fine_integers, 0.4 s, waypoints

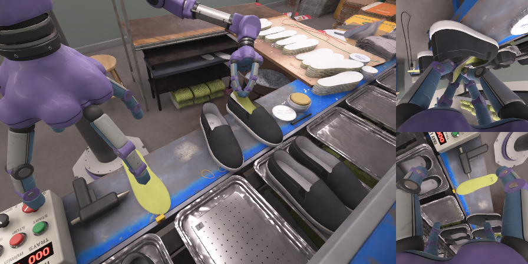R 692 -199 285, 0 0 -100, -13 99 0, 195, tips 0 -110 179, 109 0 179, 0 109 179, -109 0 179. L 730 351 103, 41 -66 -63, 53 73 -42, 0, tips 0 6 178, 18 1 178, 1 -7 178, -11 -1 179. Camera 966 -258 564, -40 54 -74, 79 61 1
69249,-19912,28478,-1983,31344,1,19540,0,-10956,17894,10936,-1,17900,1,10936,17900,-10935,-1,17900,72974,35096,10288,5207,23362,-8129,0,0,629,17772,1808,90,17759,57,-739,17770,-1091,-94,17901

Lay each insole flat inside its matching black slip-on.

69254,-19919,28477,-1983,31344,2,19540,0,-10955,17894,10935,-1,17901,1,10935,17901,-10935,-1,17901,71950,35411,11469,5216,23355,-8112,3237,0,2680,17941,2785,15,17924,36,-2879,17895,-2688,-39,17882
